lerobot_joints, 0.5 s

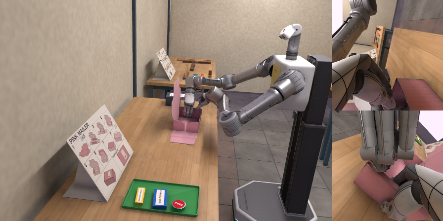R joints 46 38 -43 100 78 -73 -39, 633 -103 25, 9 -3 -100, -1 100 -3, 4, tips 17 41 133, 24 61 135, 7 61 134, -11 60 131. L joints 50 32 -69 118 23 -46 -9, 578 -97 91, 65 -20 -73, 16 98 -13, 0, tips 18 -43 122, 20 -55 124, 7 -47 74, -11 -45 65. Torso joints 687. Base. Camera 524 1815 784, 13 -93 -36, -99 -15 3
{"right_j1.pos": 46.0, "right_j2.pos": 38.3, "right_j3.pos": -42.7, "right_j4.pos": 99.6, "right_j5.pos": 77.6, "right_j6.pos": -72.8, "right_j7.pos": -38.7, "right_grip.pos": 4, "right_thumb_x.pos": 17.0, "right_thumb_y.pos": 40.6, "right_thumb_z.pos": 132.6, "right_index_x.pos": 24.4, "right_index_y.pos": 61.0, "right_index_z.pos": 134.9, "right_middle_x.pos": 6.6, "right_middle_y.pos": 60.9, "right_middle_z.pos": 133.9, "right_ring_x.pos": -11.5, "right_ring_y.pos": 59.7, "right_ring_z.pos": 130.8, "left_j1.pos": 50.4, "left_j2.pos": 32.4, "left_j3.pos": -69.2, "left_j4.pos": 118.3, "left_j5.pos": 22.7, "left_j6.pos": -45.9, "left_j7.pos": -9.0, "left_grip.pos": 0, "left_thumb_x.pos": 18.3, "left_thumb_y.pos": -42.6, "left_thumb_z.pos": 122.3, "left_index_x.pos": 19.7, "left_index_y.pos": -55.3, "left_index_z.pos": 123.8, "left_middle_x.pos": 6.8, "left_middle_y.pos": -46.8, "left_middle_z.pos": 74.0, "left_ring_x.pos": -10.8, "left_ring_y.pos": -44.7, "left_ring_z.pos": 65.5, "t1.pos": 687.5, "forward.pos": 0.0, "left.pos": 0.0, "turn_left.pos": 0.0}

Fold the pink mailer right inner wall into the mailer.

{"right_j1.pos": 48.0, "right_j2.pos": 37.3, "right_j3.pos": -45.5, "right_j4.pos": 98.8, "right_j5.pos": 74.8, "right_j6.pos": -75.1, "right_j7.pos": -36.2, "right_grip.pos": 0, "right_thumb_x.pos": 10.0, "right_thumb_y.pos": 54.4, "right_thumb_z.pos": 127.7, "right_index_x.pos": 24.0, "right_index_y.pos": 52.9, "right_index_z.pos": 131.8, "right_middle_x.pos": 6.6, "right_middle_y.pos": 58.9, "right_middle_z.pos": 132.9, "right_ring_x.pos": -11.5, "right_ring_y.pos": 58.6, "right_ring_z.pos": 130.6, "left_j1.pos": 48.0, "left_j2.pos": 35.4, "left_j3.pos": -70.2, "left_j4.pos": 114.3, "left_j5.pos": 27.4, "left_j6.pos": -28.7, "left_j7.pos": -15.4, "left_grip.pos": 0, "left_thumb_x.pos": 18.4, "left_thumb_y.pos": -44.9, "left_thumb_z.pos": 121.4, "left_index_x.pos": 20.0, "left_index_y.pos": -53.3, "left_index_z.pos": 122.7, "left_middle_x.pos": 6.7, "left_middle_y.pos": -46.8, "left_middle_z.pos": 73.9, "left_ring_x.pos": -10.8, "left_ring_y.pos": -44.8, "left_ring_z.pos": 65.4, "t1.pos": 686.9, "forward.pos": 0.0, "left.pos": 0.0, "turn_left.pos": 0.0}
